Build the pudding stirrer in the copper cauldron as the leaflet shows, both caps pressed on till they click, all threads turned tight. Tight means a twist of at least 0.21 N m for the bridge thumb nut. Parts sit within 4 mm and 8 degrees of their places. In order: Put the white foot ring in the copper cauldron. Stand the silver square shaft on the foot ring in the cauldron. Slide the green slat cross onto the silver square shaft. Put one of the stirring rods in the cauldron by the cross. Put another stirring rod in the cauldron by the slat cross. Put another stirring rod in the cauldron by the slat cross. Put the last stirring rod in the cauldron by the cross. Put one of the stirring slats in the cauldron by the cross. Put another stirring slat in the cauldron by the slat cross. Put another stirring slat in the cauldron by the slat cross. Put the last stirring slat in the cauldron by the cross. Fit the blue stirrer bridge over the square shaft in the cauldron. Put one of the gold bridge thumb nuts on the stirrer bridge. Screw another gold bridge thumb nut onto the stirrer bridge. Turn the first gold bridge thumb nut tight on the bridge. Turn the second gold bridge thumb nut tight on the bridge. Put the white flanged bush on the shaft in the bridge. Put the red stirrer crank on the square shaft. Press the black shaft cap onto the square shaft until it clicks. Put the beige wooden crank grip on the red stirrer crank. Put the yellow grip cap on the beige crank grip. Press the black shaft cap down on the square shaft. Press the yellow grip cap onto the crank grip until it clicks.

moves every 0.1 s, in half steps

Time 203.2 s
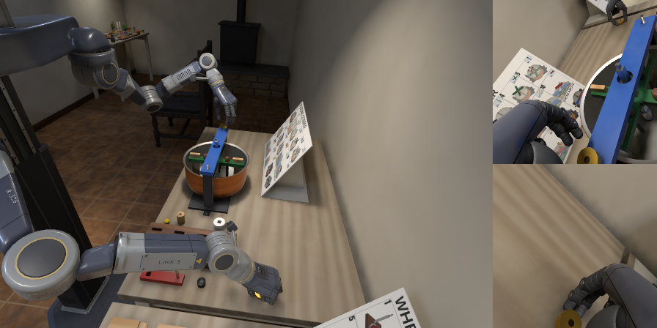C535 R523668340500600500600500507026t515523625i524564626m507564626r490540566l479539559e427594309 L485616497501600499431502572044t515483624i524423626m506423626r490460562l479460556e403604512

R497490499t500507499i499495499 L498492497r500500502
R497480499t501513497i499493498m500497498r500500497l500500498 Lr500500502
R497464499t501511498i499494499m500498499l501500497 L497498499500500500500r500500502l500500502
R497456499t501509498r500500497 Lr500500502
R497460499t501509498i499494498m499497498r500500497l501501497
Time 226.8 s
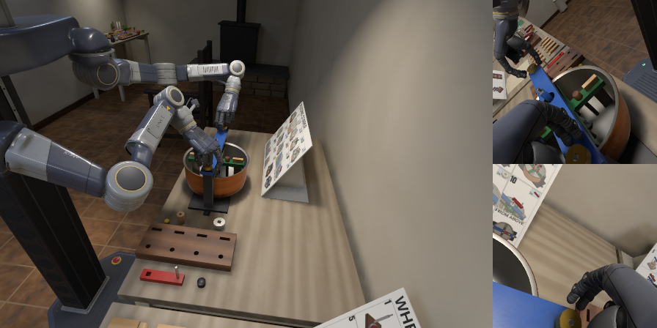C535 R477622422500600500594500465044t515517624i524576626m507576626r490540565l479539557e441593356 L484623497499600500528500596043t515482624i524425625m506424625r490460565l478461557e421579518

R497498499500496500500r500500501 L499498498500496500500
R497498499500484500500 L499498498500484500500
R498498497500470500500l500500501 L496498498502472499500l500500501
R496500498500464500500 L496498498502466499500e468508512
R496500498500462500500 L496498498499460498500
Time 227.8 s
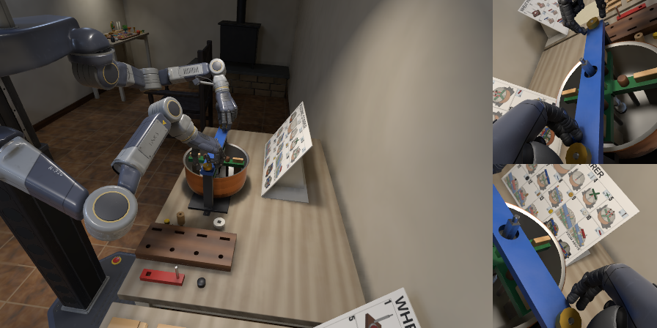C535 R477622421500600500594500535044t515517624i524576626m507576626r490540566l478539559e439595337 L484623497500600500459500591043t515482624i524425625m506424625r490460566l479461559e401588522

R499498498 L497498499
L498498501500498500500
hold
hold
hold
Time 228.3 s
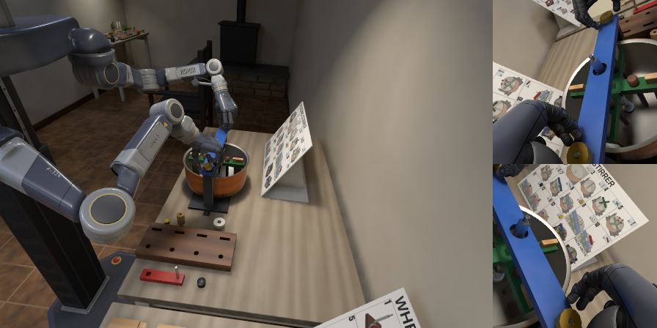C535 R477622422500600500590500544044t515517624i524576626m507576626r490540566l478539559e439595335 L485623497500600499449500586043t515482624i524425625m506424625r490460566l479461559e399588522

hold
R498500497
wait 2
Rt500501500i500498500m500498500 Lt500499500m500501500
Rt500505500i500494500m500494500 Lt500495500i500504500m500505500
hold
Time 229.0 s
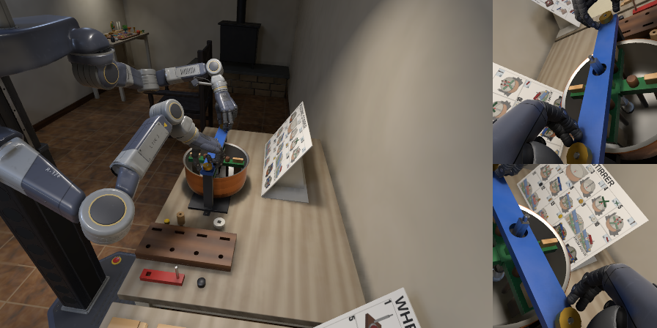C535 R477622421500600500590500544040t515519624i524574626m507574626r490540566l478539559e439595335 L485623497500600500449500586041t515481624i524425625m506425625r490460566l479461559e399588522

Rt500505500i500494500m500494500 Lt500495500i500505500m500505500
Rt500504500i500494500m500494500 Lt500496500i500504500m500505500
Rt500504500i500494500m500494500 Lt500496500i500504500m500505500
Rt500504500i500494500m500494500 Lt500496500i500504500m500505500
Rt500505500i500499500m500494500 Lt500496500i500504500m500501500
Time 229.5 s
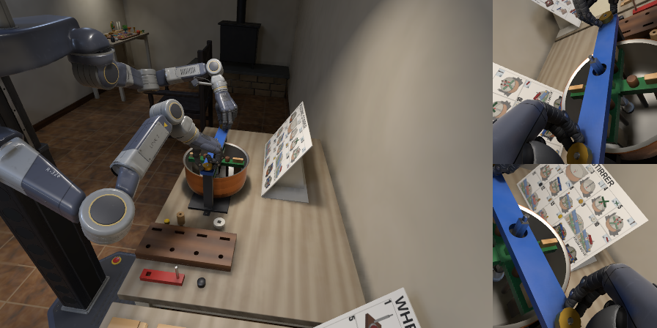C535 R477622421500600500590500544026t515525625i524566626m507565626r490540566l478539559e439595335 L485623497500600500449500586027t515475624i524432625m506432626r490460566l479461559e399588522

Rt501506498i499495498m500496498 Lt500499500i500499500
Rt502518495i498489497m499492496r500500497l501500498 Lt500489498i499505499m500506498r500500499l500500499
Rt502526491i498484495m499488494 Lt502478493i499510497m500512495r500500497l500500497
Rt502522493i498486496m499490495r500500497l501501497 Lt503471489i498515495m500516493l501500497
Rr500500497 Lr500500497
Rt502523492i498486495m500490495r500500497l501500498 Li498515496m499516494r500500497l501499498
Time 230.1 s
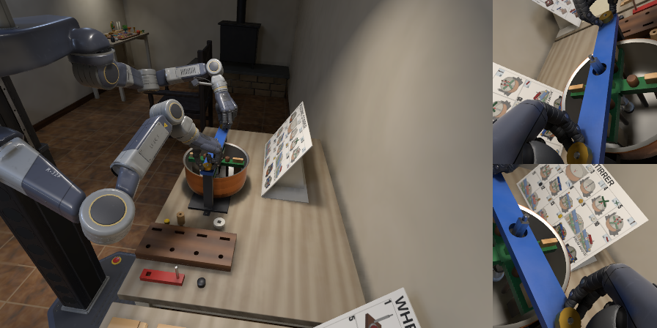C535 R477623421500600500590500544022t515527624i524565626m506562625r490540563l479540556e439595335 L485623497500600500449500586022t515471624i524434625m507434625r490460563l479461556e399588522

Rt503525492i498485495r500500497l500500498 Ll500499498
Rt503526491i498484495m500489495r500500497l500500498 Lt504472490r500500497l500500498
Rt503528490m499488495l500500498 L496498498r500500497l500500498
Rr500501497l500501498
Ri498483494l500501498 Lt504472489r500499498l500499498
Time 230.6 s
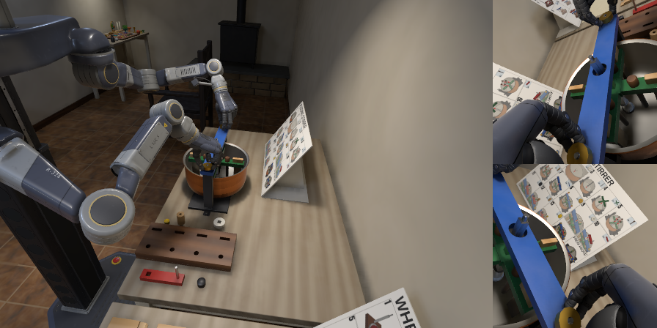C535 R477623421500600500590500544022t515527624i524565626m506562625r490540559l479540553e439595335 L485623497500600500449501586022t514472624i524434625m506435625r490460559l479460553e399588522

Rl500501498
R496498500
Ri497483494m500489495r499501499l500501499 Lt505472489r499499499l500499499
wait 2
R496498500500544500500r500502499 L496498498500546500500r500499499
R496498500500582500500e512494569 L496498498500584500500
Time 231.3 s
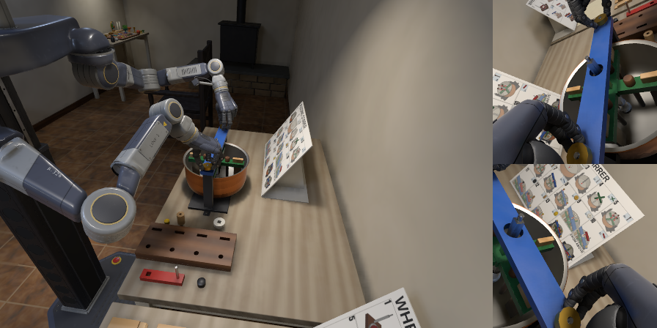C535 R477623421500600500595500532021t513528624i525565626m506562625r490542556l478542551e440595338 L485623497500600500461500592022t516471624i524434625m505435625r490458557l478458551e403587522

R497496502502562499500 L496498498500562500500i498516494m500514494r500499499
R496496498502524499500 L492498498500524500500t498472489m500511495r500499499
R495496496500506500500t513528490i497487495m500487494 Lt494473490
hold
R498496497500506500500t515528490i496487495 L489498497501508502500t493473490m501510496
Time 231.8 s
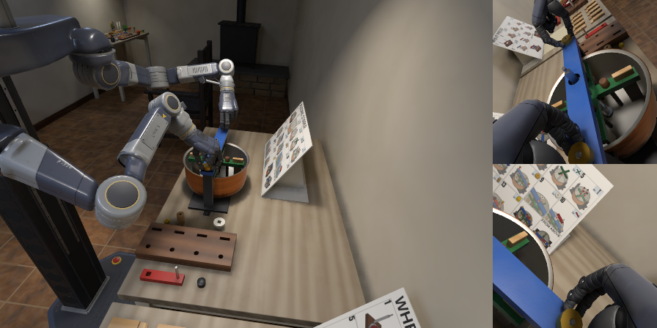C535 R477623422500600500600500505020t507528623i525562625m507563625r490543556l478542551e441594345 L485623497500600499487501599021t522471624i523432625m505438625r490457556l478458551e410584521

R496496498500530500500 L489498497501532502500
R496496498500552500500 L492498498501552502500t492473490
R496496498500538500500t517528490i497486495m498486494 L492498498500540500500
R496496498499516498500t519528489 L489498497500518500500
Rt521529489 Lt490473490i497517495
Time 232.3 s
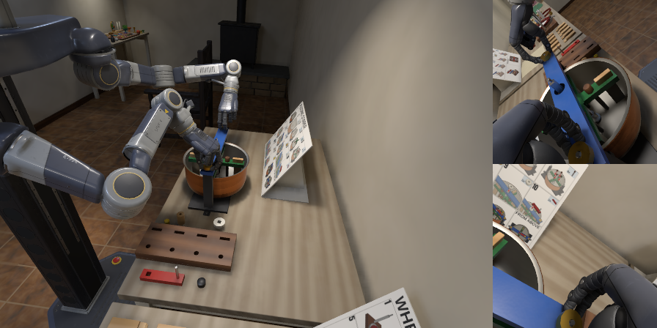C535 R477623422500600500598500480019t505528623i524562625m507563625r490543556l478542551e441594352 L486623497500600499513501599020t522471624i524433625m504438625r490457556l478458551e417582519

hold
Rt522529489 Lt489473489
L490498499
Rt523529489i497486495
Lt489473489
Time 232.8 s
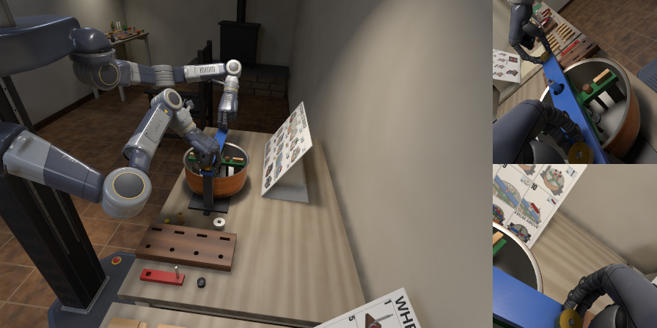C535 R477623421500600500598500480020t507528623i525562625m506563625r490543556l478542551e441594352 L486623497500600499513501599020t520471624i524433625m504438625r490457556l478458551e417582519

hold
Ri496485494
Lt489473489
R497496502
R497494502t511515496i497491497m500494497 Lt494486496i499508498m501505498
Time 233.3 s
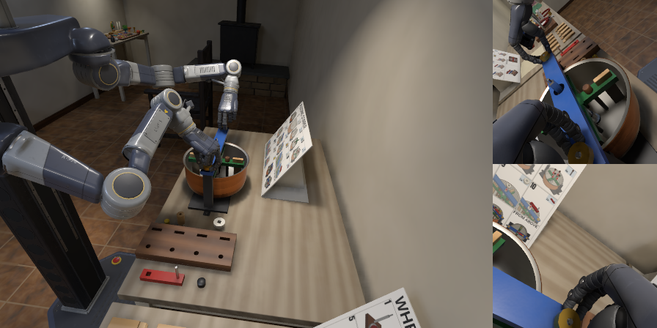C535 R477623421500600500598500480019t508528623i525563625m506561624r490543556l478542551e441594352 L485623497500600499513501599021t518471624i524433625m504438625r490457556l478458551e417582519

Rt499500500i500499500m500501500 L490496499t501500500i500501500m500501500
Rt500499500i500501500m500502500 Lt501501500i500499500m500499500
Rt501498500i500503500m500503500 Lt500502500i500497500m500497500
Rt502497500i500504500m500504500 Lt500503500i500496500m500496500
Rt504493500i500508500m500508500r500499502l500499501 Lt499508500i500492500m501491500r500501502l500501501
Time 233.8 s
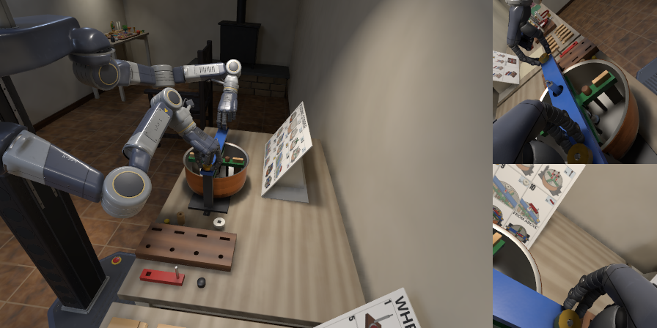C535 R477622422501600500598499479027t507524623i525566625m506566625r490543556l478542551e441594352 L485623497500600499514501599028t519474624i524430625m504433626r490457556l478458551e417582519

R496490498t506490500i499510500m500513500r500496504l501498505 L496490498t498515500i500485500m501482499r500503503l500500503
R498476497t506494501m500510500r500499505l500499503 L499474498t497515500m502480499r500502506l500501503
R490466475501494502500m500505500r500499503l501498506e507486480 L501458481500492500500t497510500i499493500m502489500r500501504l501502506e500482504
R476464442501484502500r500501504e503496441 L502450451500478500500e490490506
R463472415500478500500t501501500m500499500e491512413 L501454426502468499500m501502500r500500502l500500503e487502505
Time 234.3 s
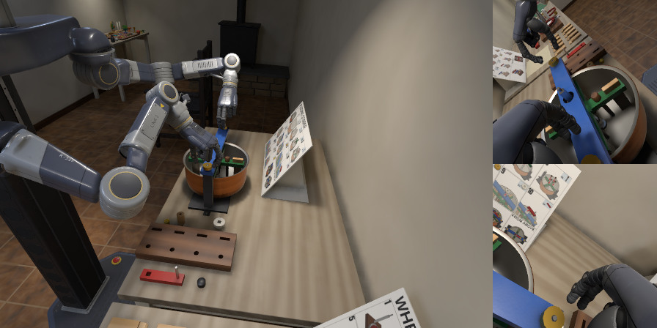C535 R475616416500600500599500484045t514516624i524576625m506577625r490541561l479539557e442592346 L485615492500600499507501600060t516491625i524416626m506414625r490460561l479461557e416579520

R455482401500476500500r500501503l500500502e477522400 L499462410502464499500r500500502l500500502e488508503
R455490399500474500500r500500502e463524396 L501474405500462500500r500500502e493510500
R456496400498474501500e451526395 L502482404498462501500r500500502e498512497
R457498402498476501500r500499501e438526397 L502488404498462501500r500500502l501500501e506510494
R457496402500476500500r500499501e425524398 L503492401499462498500r500500502e512504493
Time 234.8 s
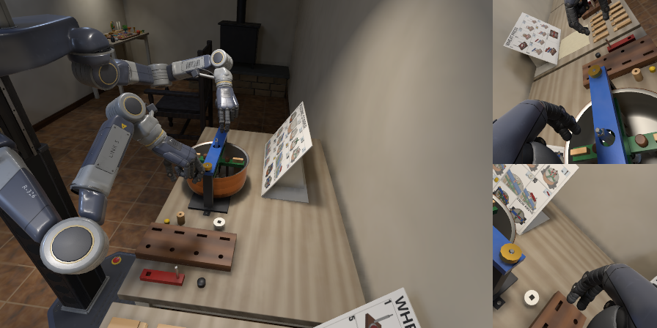C535 R463613389501600500600499508044t514517624i524576625m506576625r490541565l478539559e430599318 L486608467499600500472499596060t515491625i523416626m507416625r490460564l479461559e415582520

R456496400500476500500e409524402 L502496400499464498500e520500491
R455496399498476501500e393524411 L502498400500464500500e529496490
R457496398498476501500r500500501e379524422 L502504400500462500500e538492485
R457498398501474502500e367522438 L503508401497462499500e544492477
R458498399501476502500 L503510401497462499500e555490471
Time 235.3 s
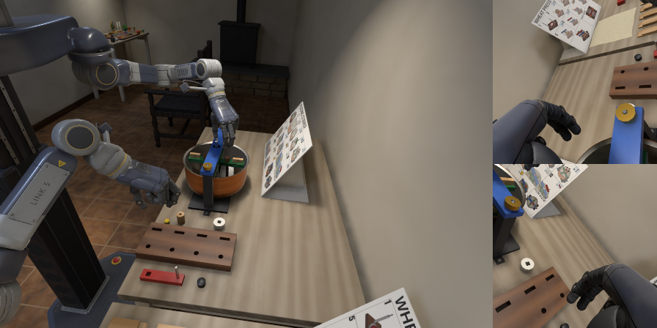C535 R452612365501600500596499529044t514517624i524576625m506576625r490540566l478539559e398606295 L487609442500600501443499582060t515491625i523416626m507416625r490460566l479461560e423580516

R458496404498478501500 L503512401500462500500e566486462
R465496419497480499500 L502516404500462500500
R476498442500486500500 L503522408499462498500
R487498466500492500500 L503534417499462498500
L502550432500462500500
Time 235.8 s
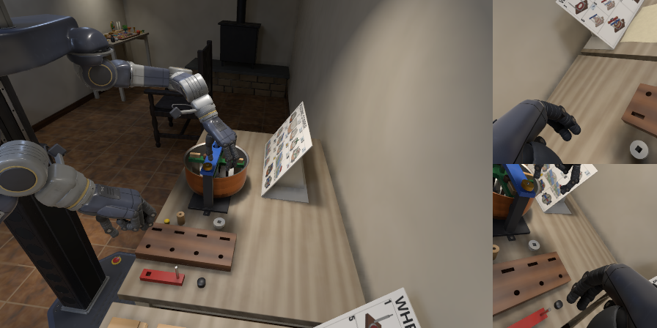C535 R443611343501600501589499546044t514517624i524576625m506576625r490540566l478539559e374609293 L488615413500600500416500555060t515491625i523416626m507416625r490460566l479461560e442579502

R497500499 L502566448498462501500e537530440
L500580463499462498500e521540449
L499590475499462498500e510550450
L498592480499462498500e504554451
L498594485500462500500e500554452
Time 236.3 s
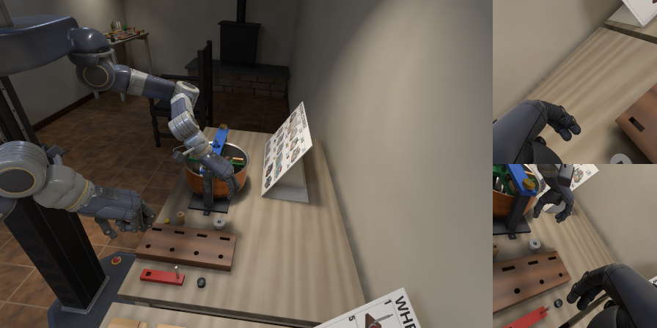C535 R443612343501600500589499546044t514517624i524576625m506576625r490540566l478539559e374609293 L488638403500600500402500521060t515491625i523416626m507416625r490460566l479461560e447591487

L500592484500464500500e496552449
L500580488500472500500e492542458
L499556494499486498500e491528477
L497532499e495514491
hold
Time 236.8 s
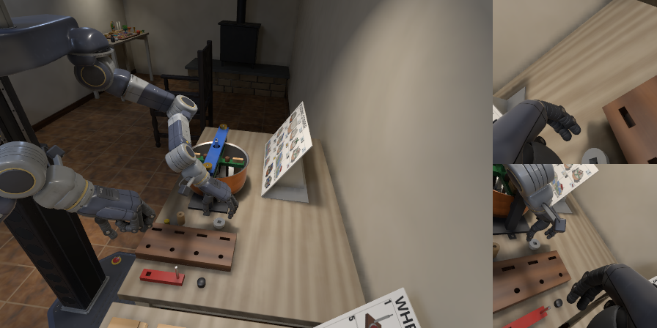C535 R443612343500600500589499546044t514517624i524576625m506576625r490540566l478539559e373609293 L488657400500600500400500501060t515491625i523416626m507416625r490460566l479461560e446600478

L499500503500500500500
L499498503
hold
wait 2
R499502503 L499500503
L500500504
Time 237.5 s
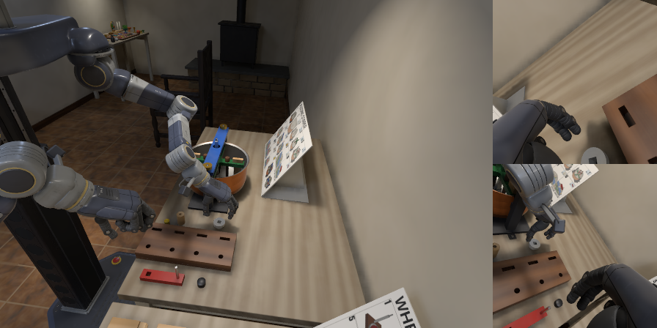C535 R443612343500600500589499546044t514517624i524576625m506576625r490540566l478539559e374610293 L489657400500600500400500501060t515491625i523416626m507416625r490460566l479461560e446600478

hold
hold
hold
L497516499500502500500t500495500i500504500m500505500
L497534499
L498540501500502500500i500505500m500505500
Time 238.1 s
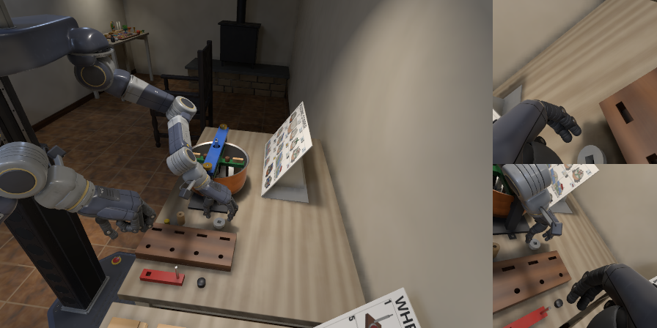C535 R443612343500600500589499546044t514517624i524576625m506576625r490540566l478539559e374610293 L489661400500600500400500502054t515488625i523419626m507419625r490460566l479461560e445602478

L498534501t500496500i500505500m500505500
L498522501t499496500i500505500m500505500
L498512501i500505500m500505500
Lt500496500i500505500m500505500
Lt500496500i500506500m500505500
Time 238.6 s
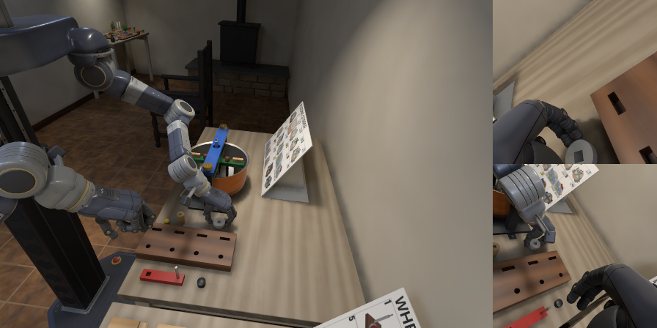C535 R443612343500600500589499546044t514517624i524576625m506576625r490540566l478539559e374610293 L489667400500600500400500503041t515483625i523426626m507427625r490460566l479461560e443604477

Lt500495500i500506500m500505500
Lt500495500i500506500m500505500
Lt500500499i500501499m500505500
L498496501t500496499i500503499m500501500
L498490501t501491498i500504499m500501499r500500498l500500498
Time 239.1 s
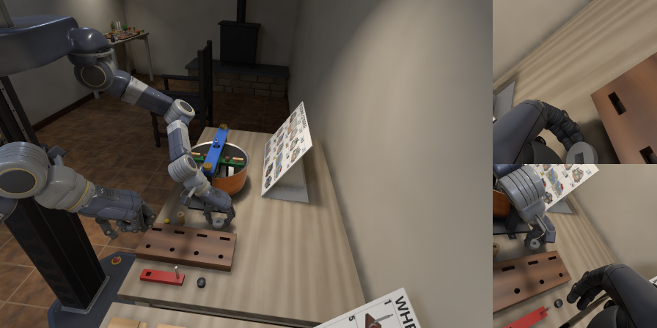C535 R443612343500600500589499546044t514517624i524576625m506576625r490540566l478539559e374610293 L489666400500600500400500503035t515482624i524430625m507432626r490460566l479461560e443604477

L498480501t501489499r500500497e508488502
L498466501t501491499m500502499l500500497e511482503
L498458501i499505499r500500497e510482506
L497462502m500504499r500500497l501500498
L498474501l501499498
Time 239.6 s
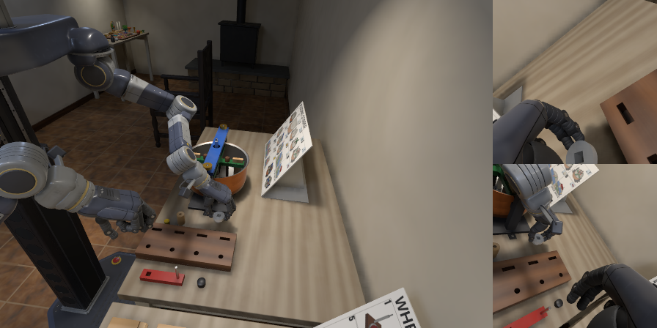C535 R443612343500600500589499546044t514517624i524576625m506576625r490540566l478539559e373610293 L488658400500600500400500503034t515479624i524430626m507431625r490460561l479460556e445600479

L498486501r500500497l500499498
hold
Lr500499498l500500498
hold
L499496503
L499482505r499499499l500499499
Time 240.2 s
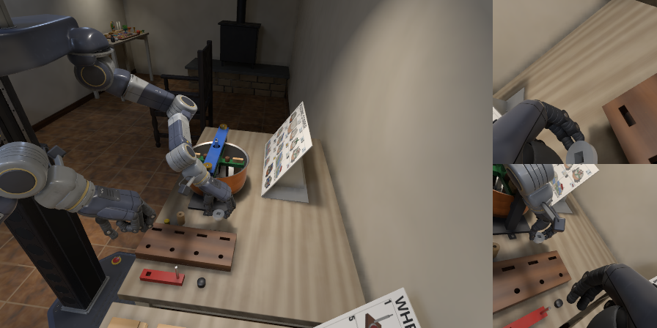C535 R443612343500600500589499546044t514517624i524576625m506576625r490540566l478539559e373610293 L488656400500600500400500503034t515479624i524430626m507431625r490459558l479460553e445600479

L498464508500498500500
L496434514500496500500e510476510
L496410521500494500500e515464514
L495398528502494499500e516460516
L493396532502494499500e514458517
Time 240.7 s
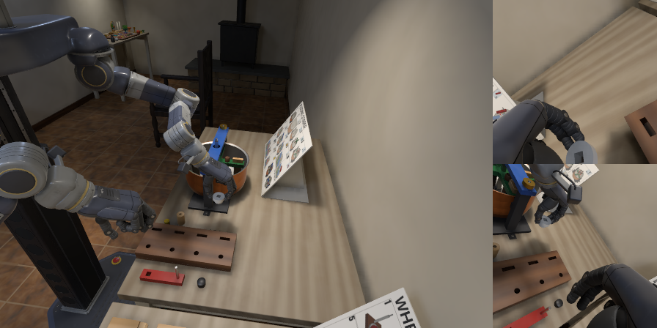C535 R443612343500600500589499546044t514517624i524576625m506576625r490540566l478539559e373610293 L488637405500600500400500499034t515479624i524430626m507431625r490458557l478459552e448593482

L492398539500492500500e510458522
L491404549500492500500e503460529
L490418566501494502500e490468543
L488434583501494502500e474476559
L486454596500494500500e456484572
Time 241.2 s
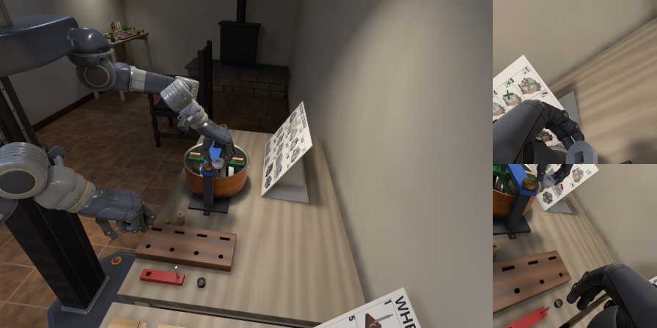C535 R443612343500600501589499546044t514517624i524576625m506576625r490540566l478539559e374610293 L486613420500600500400500492034t515479624i524430626m507431625r490458557l478459552e447583493

L484470604502494499500
L483478607502494499500
L485482606501494502500
L486484603501492502500e420500562
R498500501 L484486597e420498553
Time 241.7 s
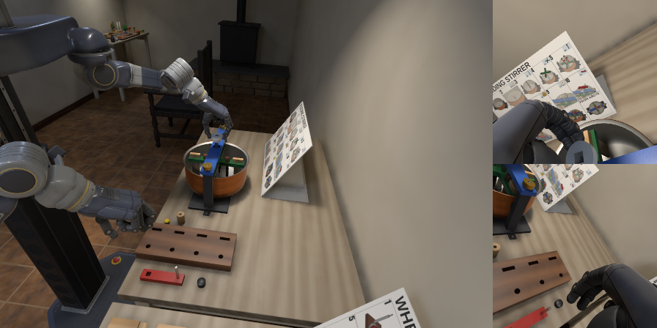C535 R443612343500600500589499546044t514517624i524576625m506576625r490540566l478539559e373610293 L482607449500600501401500486034t515479624i524430626m507431625r490458557l478459552e427584513

L489496569502496499500e438506533
L492508539e462510515
hold
L498502501
hold
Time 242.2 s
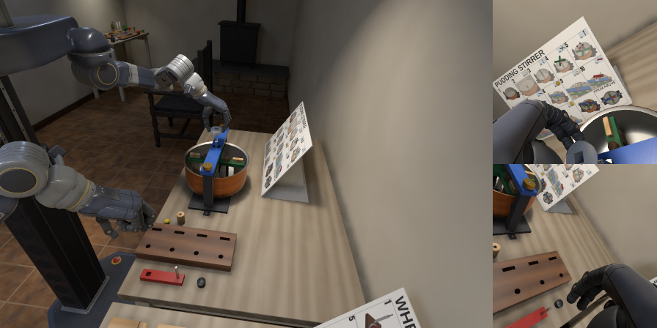C535 R443612343500600500589499546044t514517624i524576625m506576625r490540566l478539559e374610293 L481607460501600502401501484034t515479624i524430626m507431625r490458557l478459552e417585518

hold
hold
hold
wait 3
L497510499
L496520498
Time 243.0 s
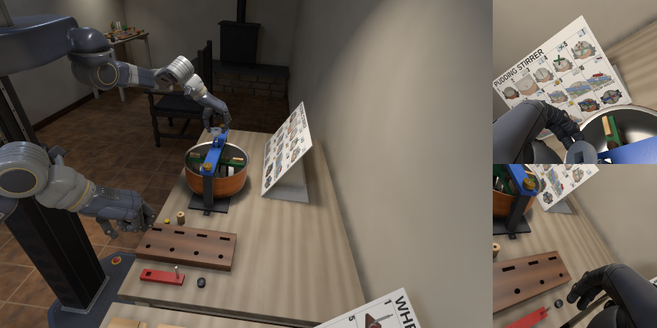C535 R443612343500600500589499546044t514517624i524576625m506576625r490540566l478539559e374610293 L481608460500600502401501484034t515479624i524430626m507431625r490458557l478459552e417586518

L498522497
L499520498
L498520501
L498520501
L498522501
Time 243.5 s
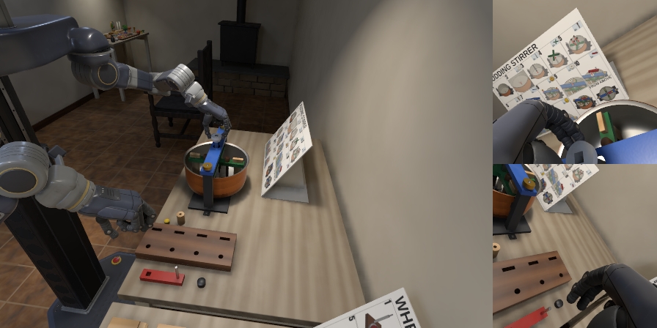C535 R443612343500600500589499546044t514517624i524576625m506576625r490540566l478539559e374610293 L481615459500600502401501484034t515479624i524430626m507431625r490458557l478459552e414589517

L498528501
L498530501
L498528501e487512501
L496526500e486508504
L497522499
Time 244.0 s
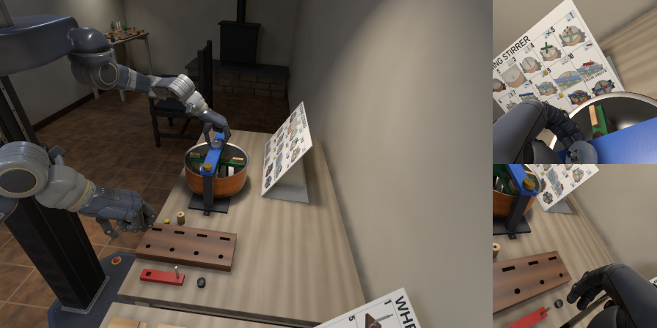C535 R443612343500600500589499546044t514517624i524576625m506576625r490540566l478539559e374610293 L481622460500600502401501484034t515479624i524430626m507431625r490458557l478459552e411593517

L497512499
L497506499498502501500
hold
hold
R498484501 L497504499t500494499i499504499m500502500
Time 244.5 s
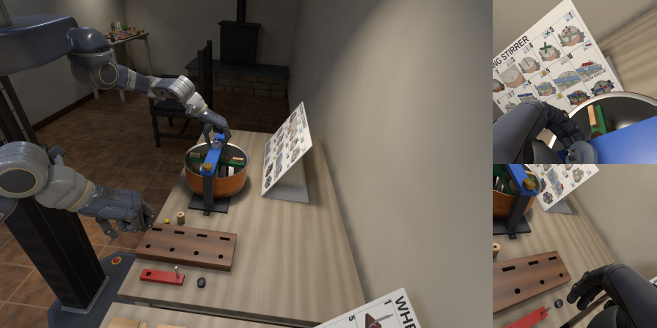C535 R443612343500600500589499546044t514517624i524576625m506576625r490540566l478539559e374610293 L481624460501600501401501485034t515480624i524430625m506432624r490458557l478459552e410594517

R498464501 L497502499t500498500i500501500m500501500
R498440501 Lt500501500i500499500m500499500
R500426500 Lt500502500i500497500m500498500
R498436501 Lt500503500i500496500m500496500
R496456500e527456480 L497498499t500504500i500495500m500494501
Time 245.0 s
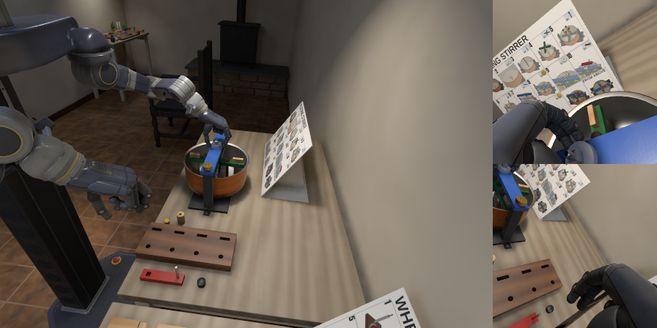C535 R443596344501600500589499546044t514517624i524576625m506576625r490540566l478539559e385598286 L481624459501600501401501485039t515483625i524427626m506431623r490458557l478459552e410594517

R497478499 L496484500t500507500i500491500m500487502r500500503l500502502
L495468496500502500500t500504500m500486502r500500504l500502503
L490456475500514500500m500493501r500501503l500501502
L484454452500528500500m500499500r500500502l501500502
L479466436500534500500r500500502e535478493
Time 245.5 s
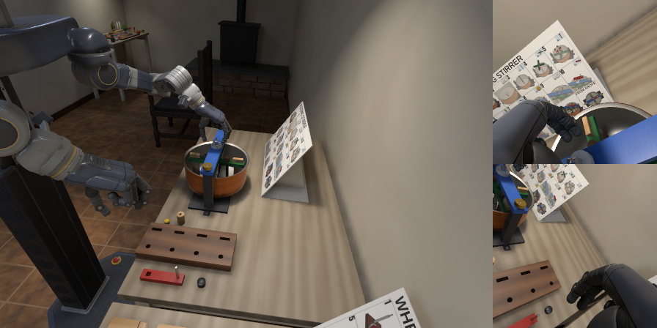C535 R443594343500600500589499546044t514517624i524576625m506576625r490540566l478539559e386595284 L479614452501600501400501499054t515488625i524419625m506418625r490459561l478460555e415590517

L476480426500536500500r500500502l501500502e538484490
L476492422500536500500r500500502e539492484
L476498419498536501500r500500502l500500502e541498479
L473502417498536501500r500500502e543500475
L473504417499538498500l500500502e545500470
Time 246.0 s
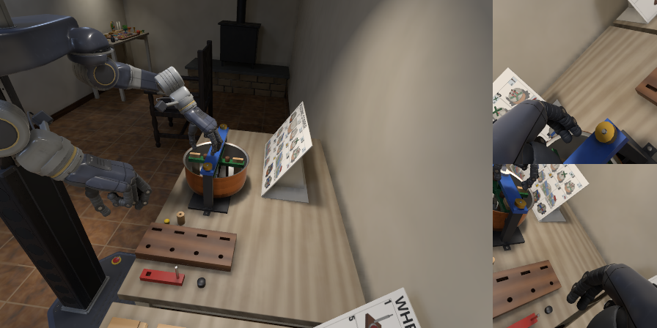C535 R444594343500600500589499546044t514517624i524576625m506576625r490540566l478539559e386595284 L473613432500600501405500530054t515488625i524419625m506418625r490459564l478460558e426588512

L474508418500538500500e544502468
L475514420498536501500r500501501e540504465
L476522422498536501500e536508463
L476526422500536500500r500501501e535514461
L475532424499536498500e530512460
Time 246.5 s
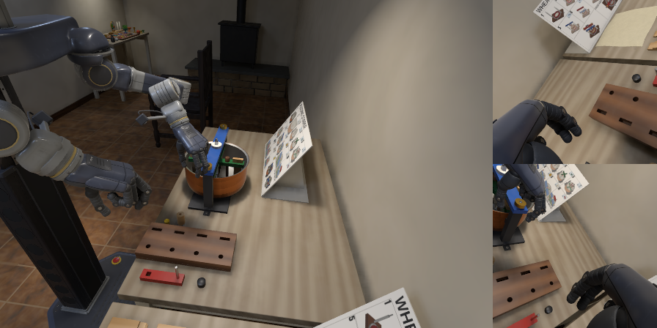C535 R443594343500600500589499546044t514517624i524576625m506576625r490540566l478539559e386595284 L465619408501600501423500564054t515488625i524419625m506418625r490460566l478460559e438589501

L476534426497536499500e526512462
L476536426498536501500e527512459
L476538426498536501500
L476538426500538500500
L476538426500538500500
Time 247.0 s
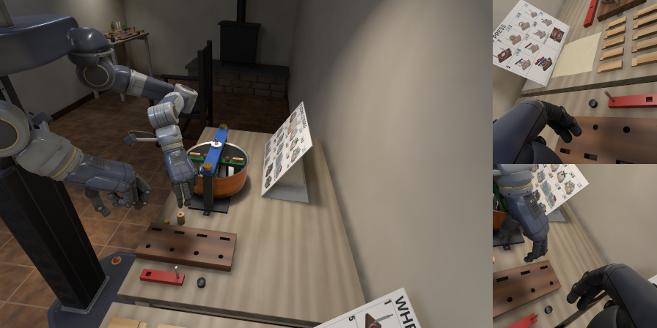C535 R443594343500600500589499546044t514517624i524576625m506576625r490540566l478539559e386595284 L460629389500600501448499585054t515488625i524419625m506418625r490460566l478460559e445592489

L478536425497536499500
L476536426497536499500e524504445
L477538428500536500500e526498441
L477538428500536500500e522500439
L477536428498536501500e518502434
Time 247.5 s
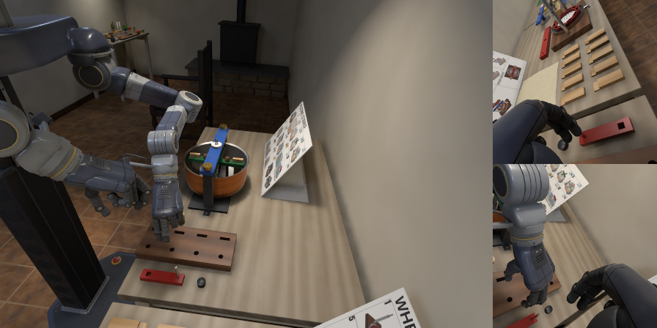C535 R443594343500600500589499546044t514517624i524576625m506576625r490540566l478539559e386595284 L453641366500600501484499599054t515488625i524419625m506418625r490460566l478460559e452593472

L477536428498536501500
L478536430497536499500
L480536438497532499500
L487534461499520498500
R498498504 L494530485500508500500
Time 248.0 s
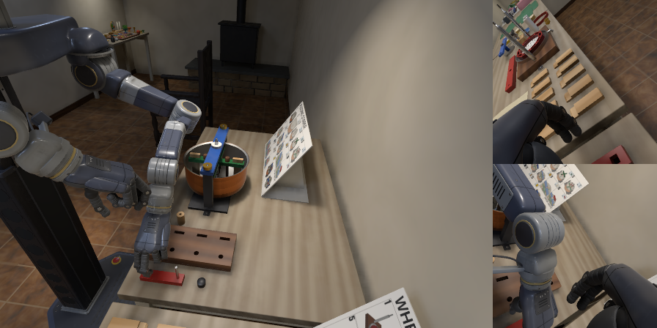C535 R443594343500600500589499546044t514517624i524576625m506576625r490540566l478539559e386595284 L448650350500600500510500600054t515488625i524419625m506418625r490460566l478460559e454595454

L497518499
hold
hold
hold
L498518501t500496500i500504500m500504500e498504501
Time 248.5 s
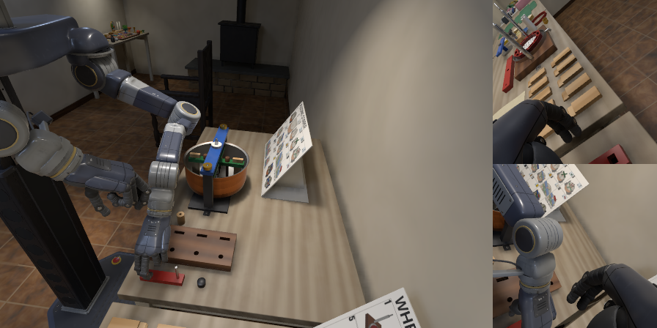C535 R443594343501600500589499546044t514517624i524576625m506576625r490540566l478539559e386595284 L448653350500600500511500599054t515488625i524419625m506419625r490460566l478460559e453596453

L499538503t500495500i500505500m500505500e493512500
L499552505i500505500m500505500e487522498
L499556503t500496500i500505500m500505500e485524497
L499550503t500496500i500505500m500505500e486522496
L499538503t500496500i500505500m500505500e489516497
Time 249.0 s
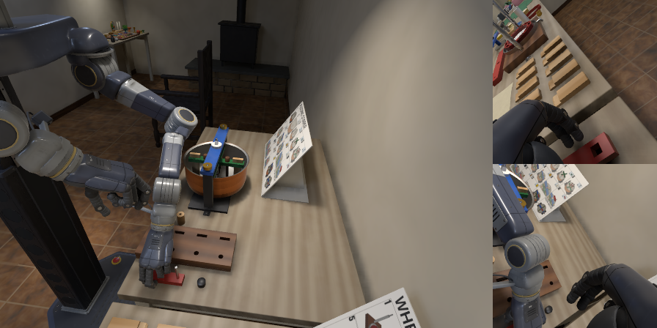C535 R443594343500600500589499546044t514517624i524576625m506576625r490540566l478539559e386595284 L448667350499600500511500599039t515481625i524427626m506427625r490460566l478460559e450601452

L499522503t500496500i500505500m500505500e493510500
L497510502t500495500i500505500m500505500e497504499
L498504501t500495500i500506500m500505500
Lt500495500i500506500m500505500
Lt500494500i500506500m500505500
